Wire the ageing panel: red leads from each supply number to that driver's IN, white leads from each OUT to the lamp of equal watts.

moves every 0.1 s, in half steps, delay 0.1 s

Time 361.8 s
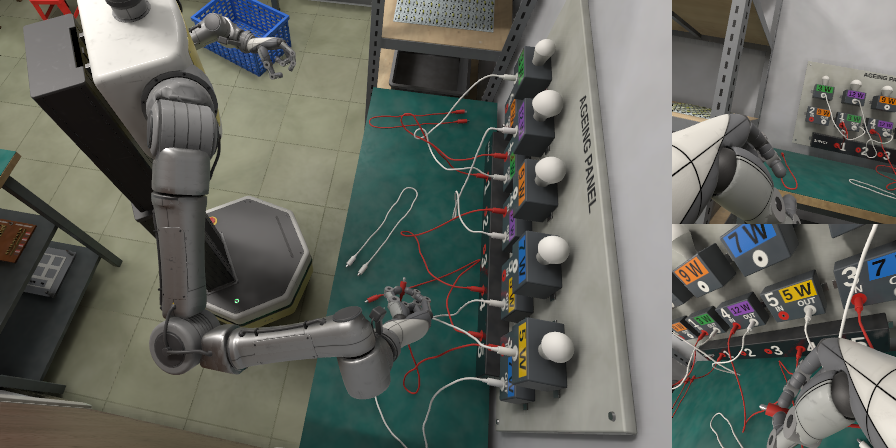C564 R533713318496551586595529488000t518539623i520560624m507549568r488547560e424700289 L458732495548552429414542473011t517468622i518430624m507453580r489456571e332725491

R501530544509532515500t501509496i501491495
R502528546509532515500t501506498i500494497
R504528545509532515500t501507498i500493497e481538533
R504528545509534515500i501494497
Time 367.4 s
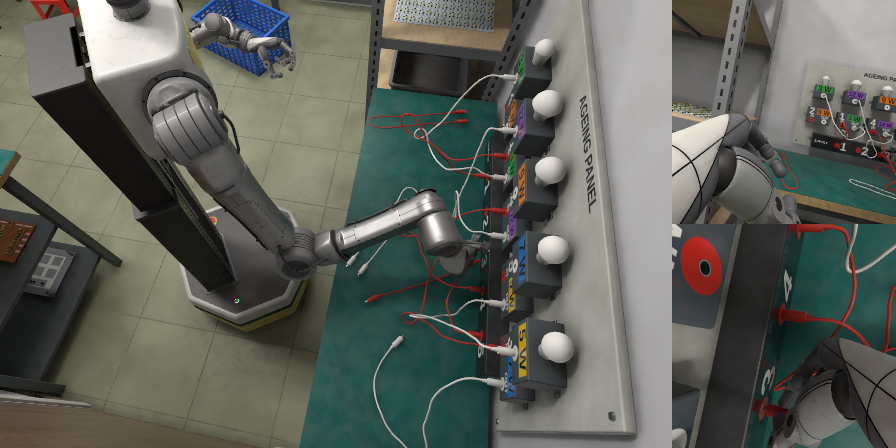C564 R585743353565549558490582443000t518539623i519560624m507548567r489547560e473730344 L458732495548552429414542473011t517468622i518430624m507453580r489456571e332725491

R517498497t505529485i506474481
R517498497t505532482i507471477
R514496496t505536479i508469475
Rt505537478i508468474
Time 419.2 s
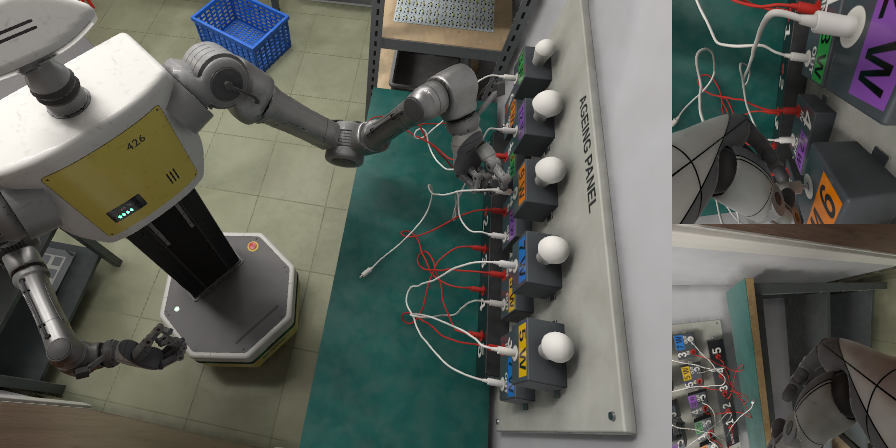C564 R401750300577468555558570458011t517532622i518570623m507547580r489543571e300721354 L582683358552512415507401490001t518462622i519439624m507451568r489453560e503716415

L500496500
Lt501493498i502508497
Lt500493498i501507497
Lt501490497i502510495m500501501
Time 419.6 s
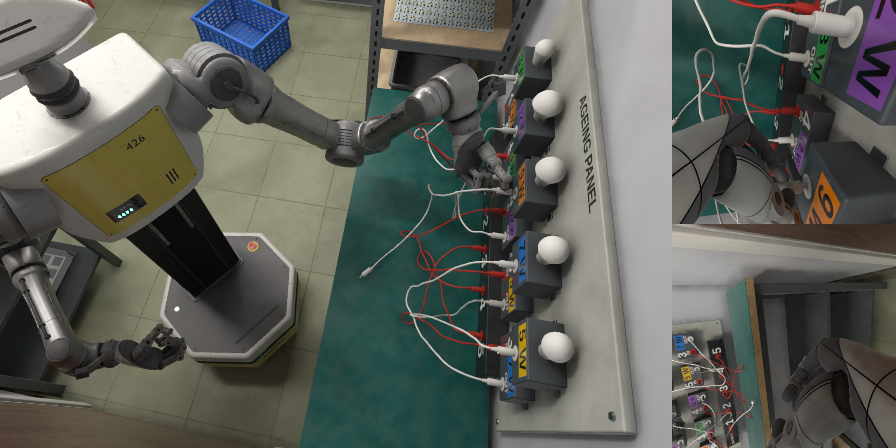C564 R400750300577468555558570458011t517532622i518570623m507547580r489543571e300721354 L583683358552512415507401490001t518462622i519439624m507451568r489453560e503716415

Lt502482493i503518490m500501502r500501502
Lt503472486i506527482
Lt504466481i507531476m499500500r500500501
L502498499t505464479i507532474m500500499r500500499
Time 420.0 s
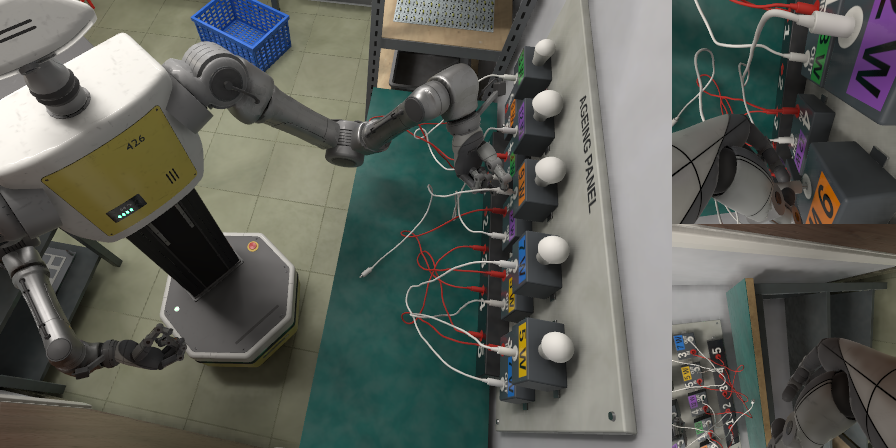C564 R400750300577468555558570458011t517532622i518570623m507547580r489543571e300721354 L583683358552512415507401490000t518461622i520440623m507452570r489454562e503716415

L506498499t505464479
L511498498t505464479r500500499
L514498496t505464479m500499499
L517500497t505464479
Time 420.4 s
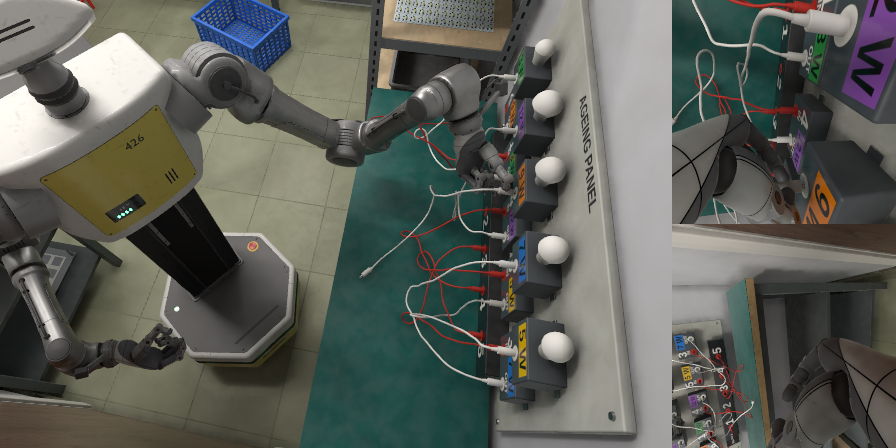C564 R400750300577468555558570458011t517532622i518570623m507547580r489543571e300721354 L583683358552512415507401490000t518461622i519440623m507452569r489454561e504716414

L520500497t505465479
L520502497t505465479
Lt505465479
Lt505466480
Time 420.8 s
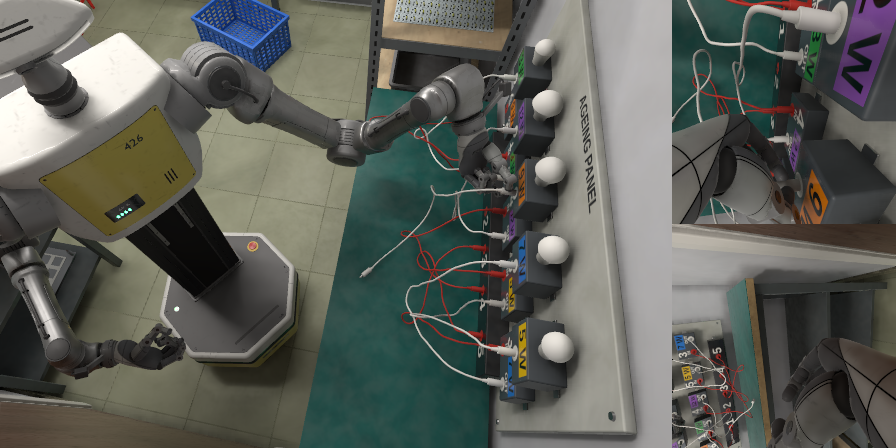C564 R400750300577468555558570458011t517532622i518570623m507547580r489543571e300721354 L585682357552512415506401490000t518460622i519439623m507451568r489454561e505715414

Lt505466480
Lt505466480
Lt505466480
Lt505467481i508532476
Lt502478489i505522486m500501504r500501503
L509500499t500497498i501504497m500502508r500503507
L504500500t499507500i499492500m500502511r500502507
L501498502t499509501i499491501r500501506
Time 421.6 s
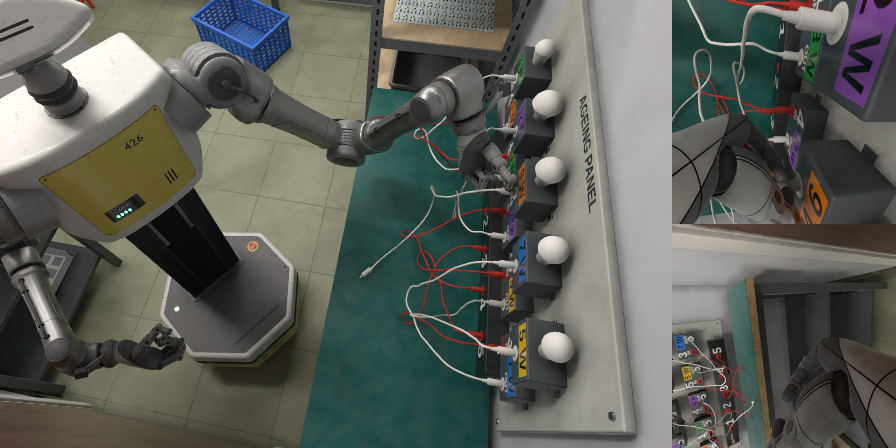C564 R400750300577468555558570458011t517532622i518570623m507547580r489543571e300721354 L585683358552512415507401490000t518461621i519437622m507453575r489456567e505715414

L490496504t498509501i498490502m500500505r500500505
L477494512t499505501i499496501
L463492523501502497500t500501500i500499500
L450488529500504496500t500499500i500502500
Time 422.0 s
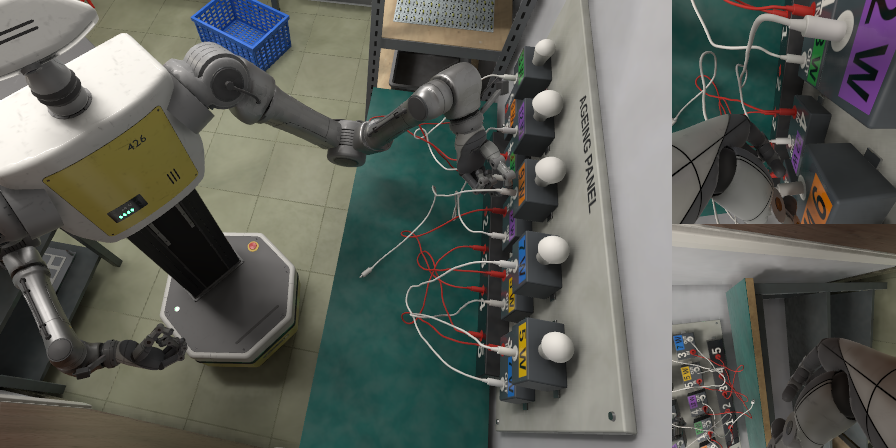C564 R401750300577468555558570458011t517532622i518570623m507547580r489543571e300721354 L583682359552512415507401490012t516469622i518429624m507453580r489456571e504716415

L433484532500506493500
L422480530500510488500
L416480524500514486500e462518549
L422484518502516485500e463508570
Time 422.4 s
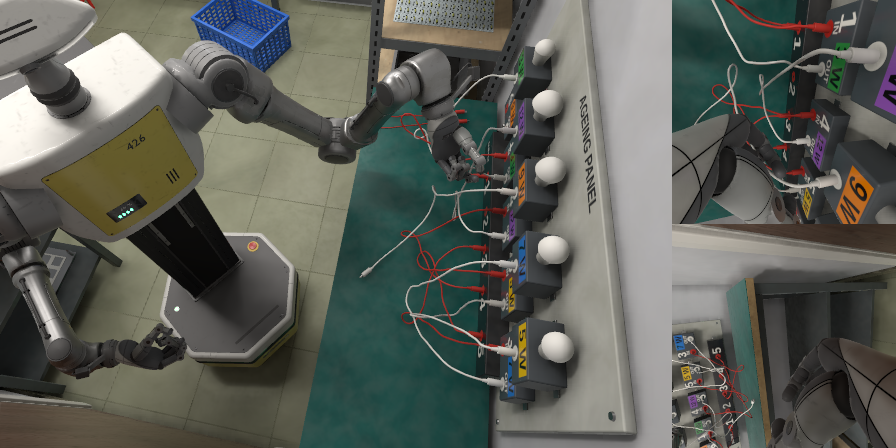C564 R401750300577468555558570458011t517532622i518570623m507547580r489543571e300721354 L568679366548508413499401490011t517469622i518430624m507453580r489456571e498720420

L436494511507520484500e467504560
L452506506507524481500e468508539
L464514503507526477500
L469518503506528475500
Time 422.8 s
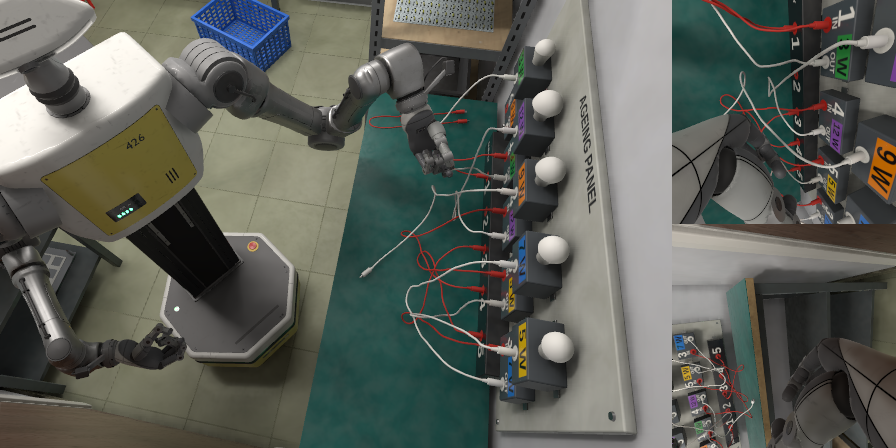C564 R400750300577468555558570458011t517532622i518570623m507547580r489543571e300721354 L555679368536507407484402487011t517469622i518430624m507453580r489456571e490722431

L469518503505528474500
L469520503505528474500
L472520503505528474500
L473520502506528475500
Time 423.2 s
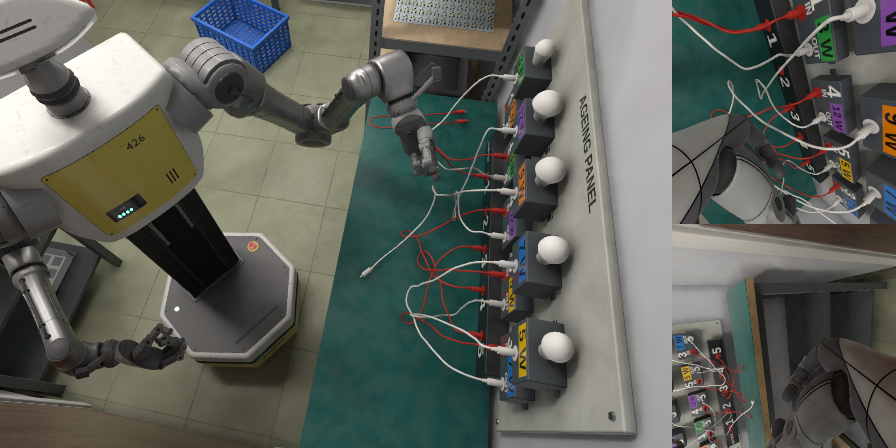C564 R400750300577468555558570458011t517532622i518570623m507547580r489543571e300721354 L547684368514506401460409489011t517469622i518430624m507453580r489456571e478726438

L472520503506526475500
L471518502505526474500
L471518502505526474500
L471518502505526474500
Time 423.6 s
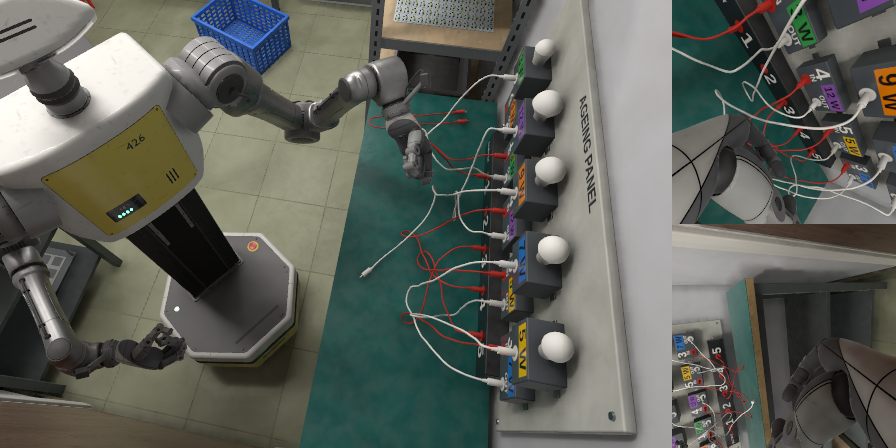C564 R400750300577468555558570458011t517532622i518570623m507547580r489543571e300721354 L542688369498508400443418494011t517469622i518430624m507453580r489456571e473727441

L471518502505528474500
L469518500506528472500
L472518501505526474500e477502509
L472518501506526475500e479502508
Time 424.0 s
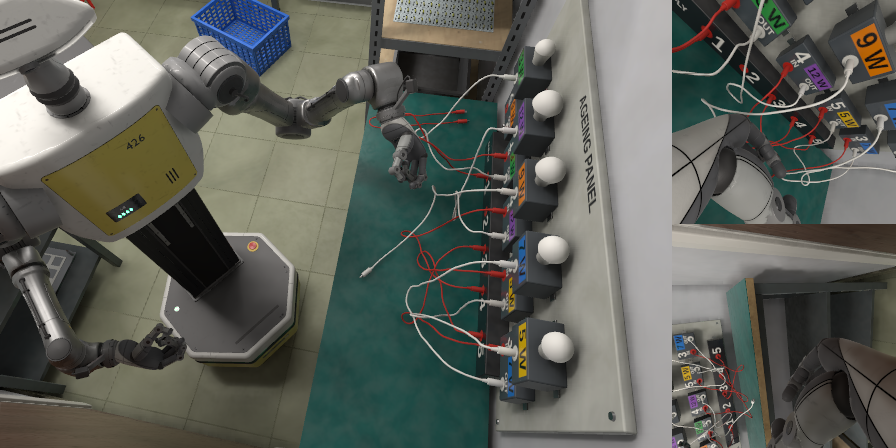C564 R400750300577468555558570458011t517532622i518570623m507547580r489543571e300721354 L535693369480515403428431505011t517469622i518430624m507453580r489456571e466728446

L469518500506528475500
L469518500505528474500
L471518499505526474500
L471518499508526474500
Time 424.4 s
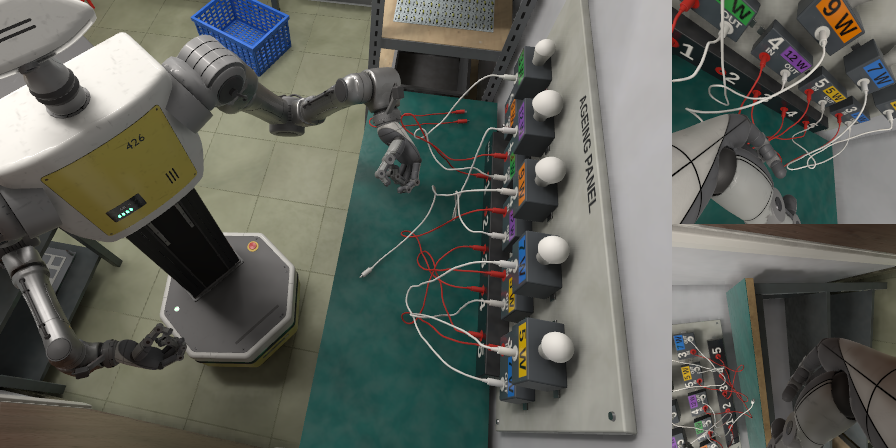C564 R400750300577468555558570458011t517532622i518570623m507547580r489543571e300721354 L527698369463525411417448520011t517469622i518430624m507453580r489456571e460728449

L469516500506528472500
L469516500505528474500
L469516500506526475500
L470518497506526475500e491500505
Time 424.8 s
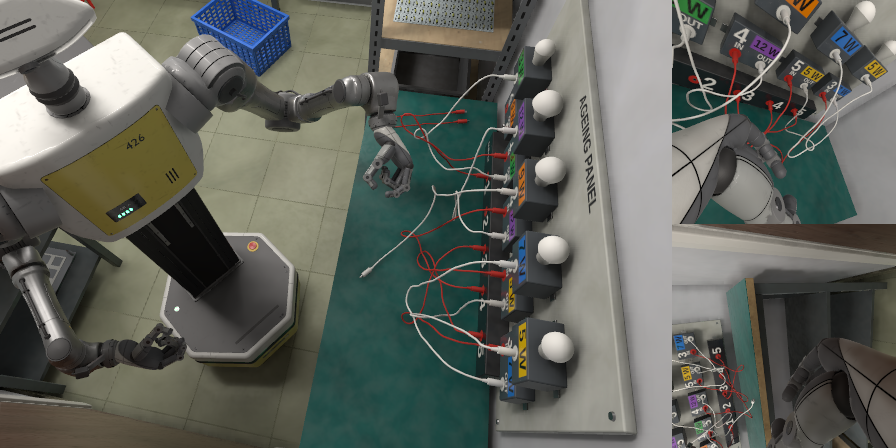C564 R400750300577468555558570458011t517532622i518570623m507547580r489543571e300721354 L520702370452538421414464535011t517469622i518430624m507453580r489456571e458727452

L470522497505528474500e489502502
L474534495506526475500
L481556493507524477500
L489576490505524478500
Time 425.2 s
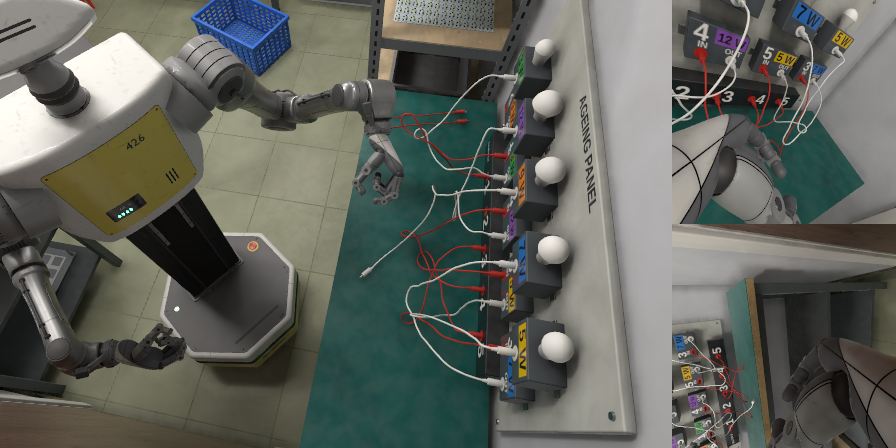C564 R400750300577468555558570458011t517532622i518570623m507547580r489543571e300721354 L515712369446551433417478551011t517469622i518430624m507453580r489456571e455728452

L494592487505522478500
L497600483505520478500e472518477
L497604483505520478500e475516475
L500600481505522478500e486512478
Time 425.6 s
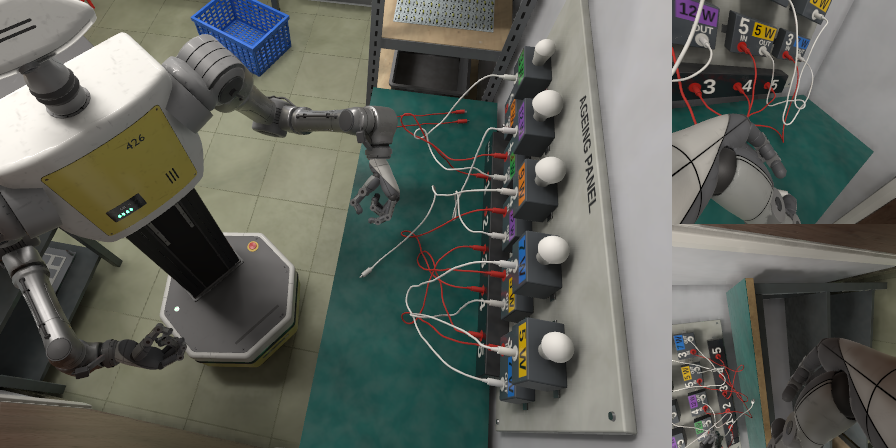C564 R400750300577468555558570458011t517532622i518570623m507547580r489543571e300721354 L514734366445562444424489564011t517469622i518430624m507453580r489456571e449731448

L509590473506520480500e506512475
L522578460505518481500
L539558445503516482500
L545540439504514483500
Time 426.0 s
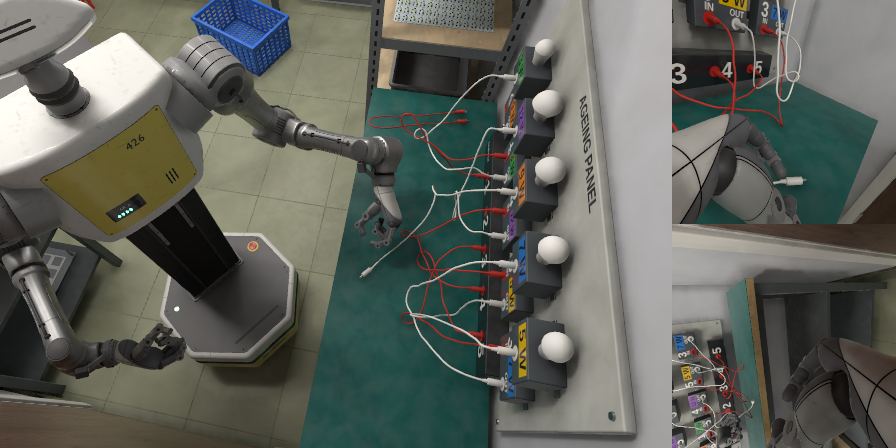C564 R400750300577468555558570458011t517532622i518570623m507547580r489543571e300721354 L519751358446571454433498574011t517469622i518430624m507453580r489456571e455733441

L536526452504510488500
L523512472502504492500
L509502488
hold
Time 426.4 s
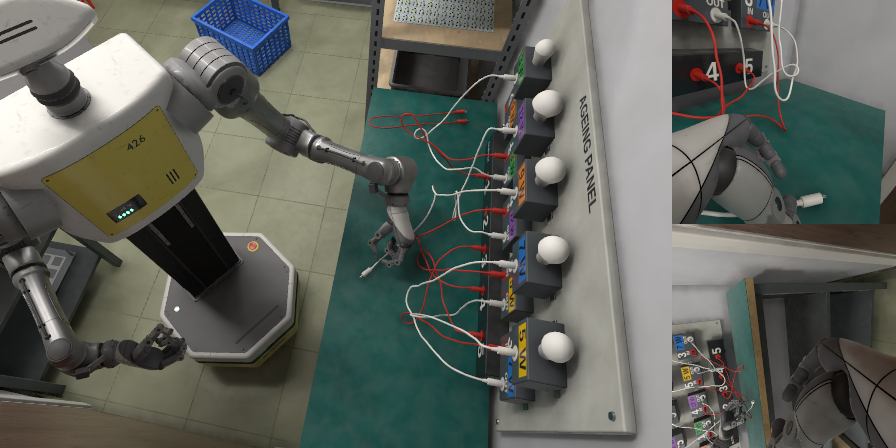C564 R401750300577468555558570458011t517532622i518570623m507547580r489543571e300721354 L525756351448574458437500578011t517469622i518430624m507453580r489456571e462733436

hold
hold
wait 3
L501498502
hold
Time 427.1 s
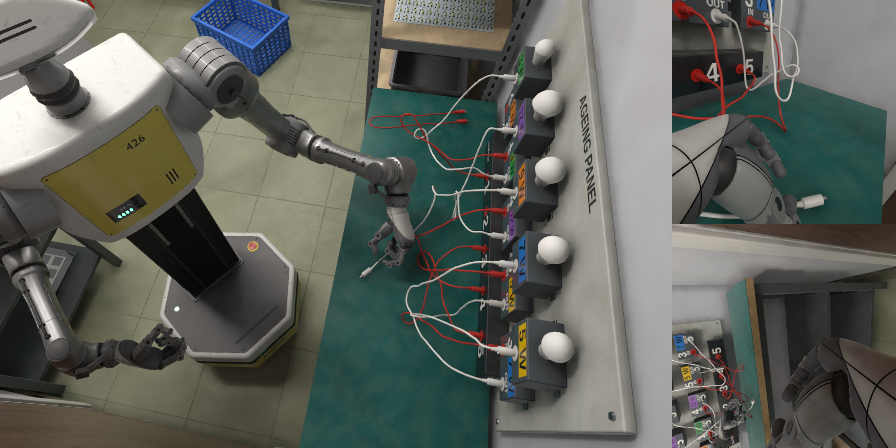C564 R400750300577468555558570458011t517532622i518570623m507547580r489543571e300721354 L525756351448574458437500578011t517469622i518430624m507453580r489456571e461733436

L498500501
hold
hold
L491502494
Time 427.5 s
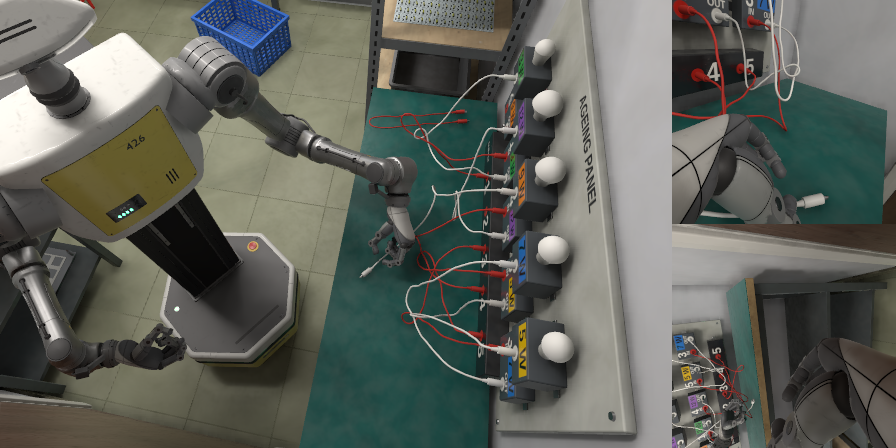C564 R400750300577468555558570458011t517532622i518570623m507547580r489543571e300721354 L525756351448574458437500578011t517469622i518430624m507453580r489456571e461733436

L482510485
L470518478
L460526473e467514481
L467530478e470512481
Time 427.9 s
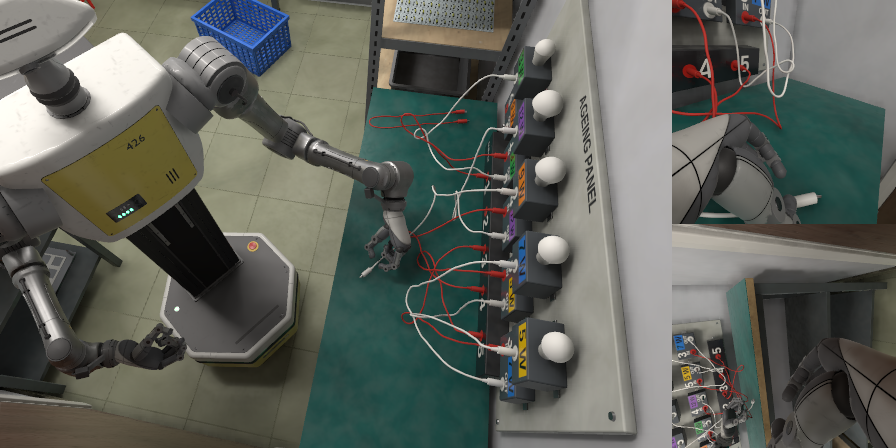C564 R400750300577468555558570458011t517532622i518570623m507547580r489543571e300721354 L520759348448574458437500578011t517469622i518430624m507453580r489456571e456735434

L480530487e483508487
L492526495e491504494
L497520499e497502495
L500510500e498500497
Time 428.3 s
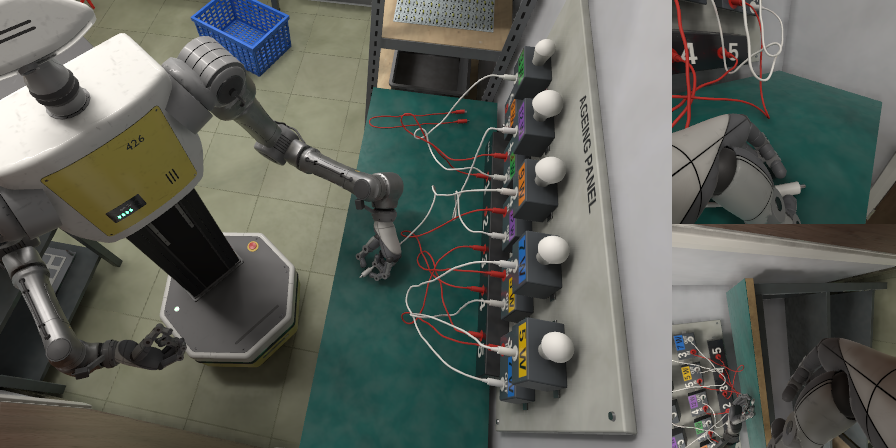C564 R400750300577468555558570458011t517532622i518570623m507547580r489543571e300721354 L517765345448574458437500578011t517469622i518430624m507453580r489456571e454737432

hold
hold
Li500501499
Lt501496500i501505500
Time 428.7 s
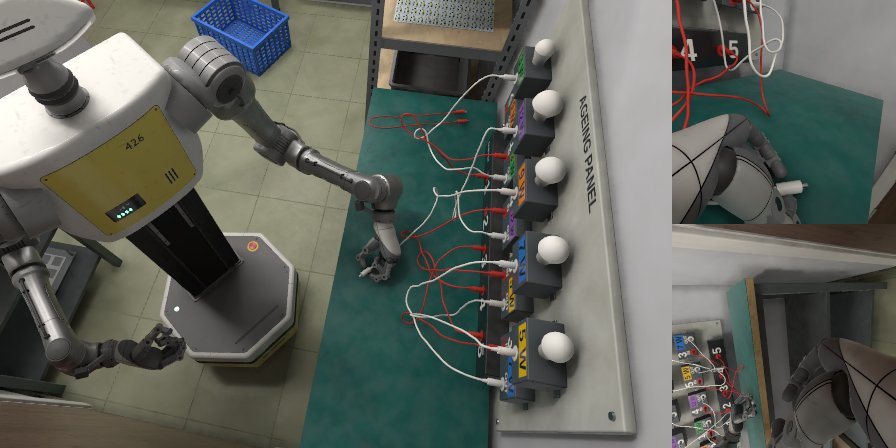C564 R400750300577468555558570458011t517532622i518570623m507547580r489543571e300721354 L517766345448574457437500577010t517468622i518430624m507453580r489456571e453737432

hold
Li501505500
Lt501496500i501505500
Lt500496500i500505500
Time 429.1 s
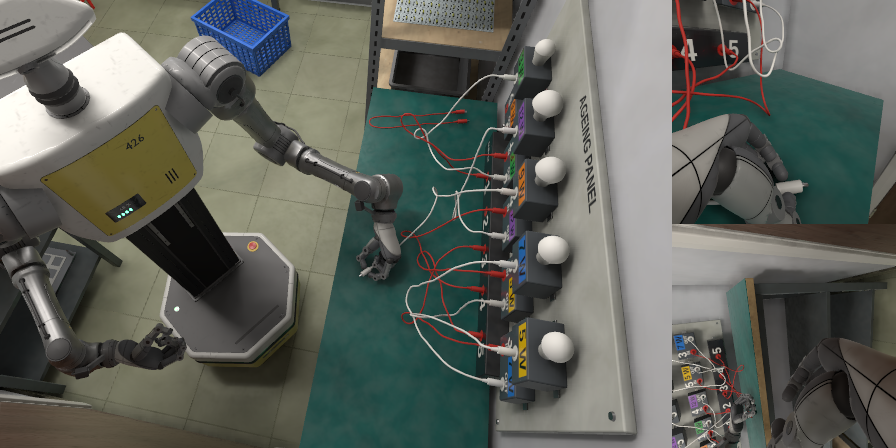C564 R400750300577468555558570458011t517532622i518570623m507547580r489543571e300721354 L517766345448574458437500577005t517466622i519436624m507453580r489456571e453737432

Lt501496500i500505500
Lt500499500i500501499
Lt500494499i501507497m500500499r500500498
L498502501t501489496i502511494m500500496r500500497
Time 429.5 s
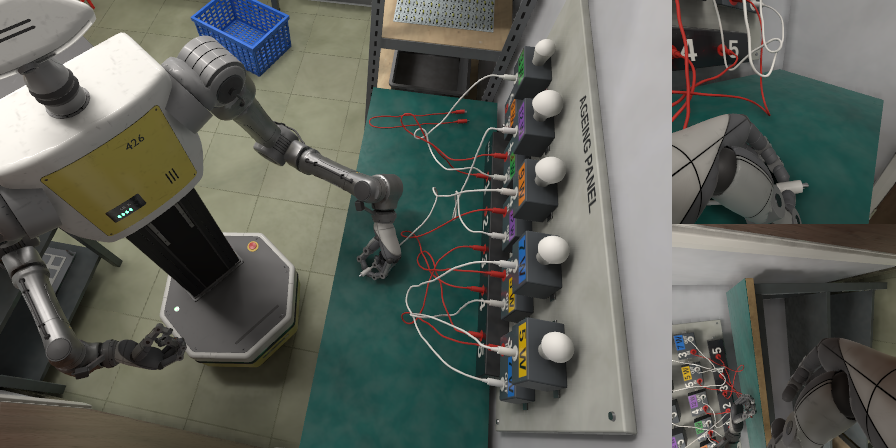C564 R400750300577468555558570458011t517532622i518570623m507547580r489543571e300721354 L517766345449575458437500577002t517464622i519438624m507453580r489456571e453737432

Lt501487495i502513493r500500497
Lt501487496m500500496r500500497
Lt501488496m500500497r500500497
Lt501488496m500500497r500500497
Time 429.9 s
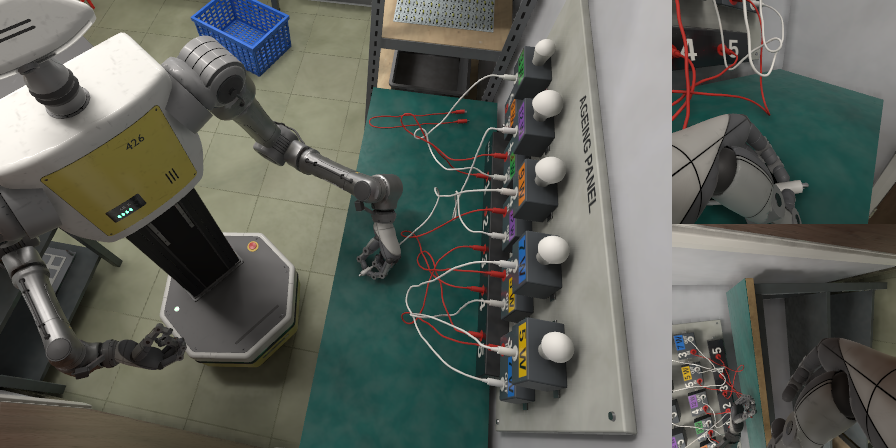C564 R400750300577468555558570458011t517532622i518570623m507547580r489543571e300721354 L517766345449575458437500577000t518463621i519440623m507453575r489456568e453737432

Lt501488496m500500497r500500497
Lt501488496m500500497r500499497
L500500500t501488496m500500497r500499497
L500494500t501488496m500500497r500499497
L500486500t501488496m500499497r500499497
